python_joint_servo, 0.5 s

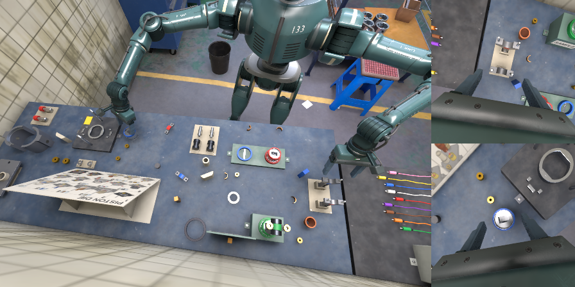R joints 89 61 -108 61 92 -55 17, 571 -538 905, 32 -10 -94, -26 -96 2, 76. L joints 118 71 -122 111 80 -71 56, 476 372 1002, 32 9 -94, 26 -96 -1, 86. Torso joints 416. Base. Camera 814 56 1697, -37 -19 -91, -38 92 -4
right.servo_j([1.558, 1.065, -1.884, 1.067, 1.609, -0.962, 0.294])
right.gripper.move(0.076)
left.servo_j([2.055, 1.231, -2.122, 1.931, 1.397, -1.237, 0.981])
left.gripper.move(0.086)
torso.move(0.416)
base.move(0.000, 0.000, 0.000)

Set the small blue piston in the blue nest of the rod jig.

right.servo_j([1.559, 1.049, -1.940, 1.052, 1.642, -0.916, 0.292])
